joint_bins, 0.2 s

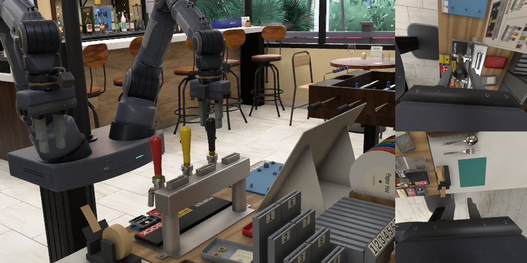R joints 1 15 -22 86 -14 73 -19, 431 -412 311, 0 0 -100, 0 -100 0, 30. L joints -31 35 -10 88 -14 66 119, 477 69 261, 0 0 -100, 100 2 0, 41. Torso joints 573. Base. Camera 1292 -952 579, -63 74 -25, 77 64 -4

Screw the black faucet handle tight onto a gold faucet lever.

128 128 128 128 128 128 128 69 114 130 107 129 140 124 207 96 128 128 128 128
